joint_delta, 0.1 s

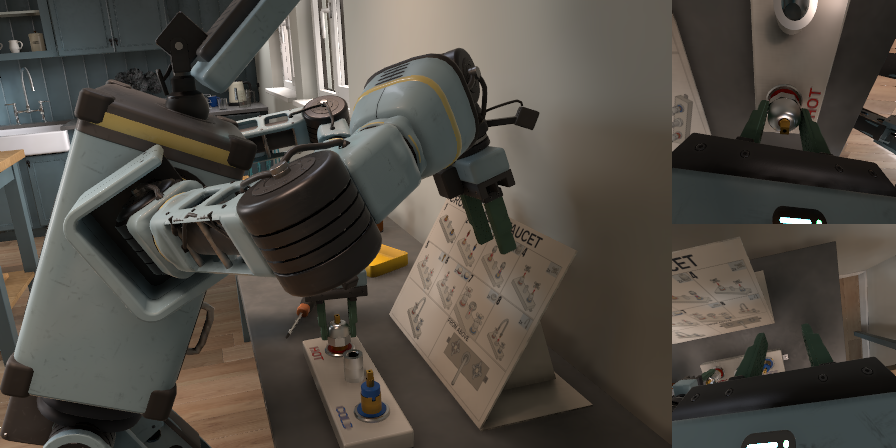R joints 143 69 -95 116 93 -96 45, 464 -359 316, 29 -7 -95, 1 -100 8, 48. L joints 125 -2 -113 111 -88 65 -168, 315 -59 68, 0 0 -100, -99 16 0, 41. Torso joints 426. Base. Camera 105 -1021 570, 21 93 -29, 97 -24 -7

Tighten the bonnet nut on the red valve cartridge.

R500500500500500500499500 L501496499498499502503513 B500500500
